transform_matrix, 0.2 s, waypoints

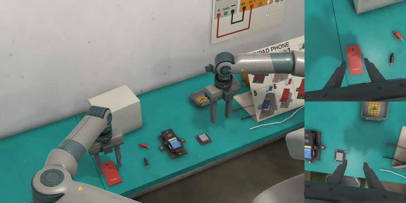R 644 -74 94, 0 0 -100, 7 -100 0, 56. L 613 401 38, 0 -1 -100, 7 -100 1, 62. Camera -277 481 1097, 73 -22 -65, -33 -94 -6
right matrix: 0.998 0.069 -0.002 0.644 0.069 -0.998 0.003 -0.074 -0.002 -0.003 -1.000 0.094; gripper: 0.056
left matrix: 0.997 0.074 0.000 0.613 0.074 -0.997 -0.008 0.401 -0.001 0.008 -1.000 0.038; gripper: 0.062

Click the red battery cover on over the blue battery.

right matrix: 0.998 0.069 -0.002 0.644 0.069 -0.998 0.003 -0.075 -0.002 -0.003 -1.000 0.094
left matrix: 0.997 0.074 0.002 0.613 0.074 -0.997 -0.003 0.404 0.001 0.003 -1.000 0.029
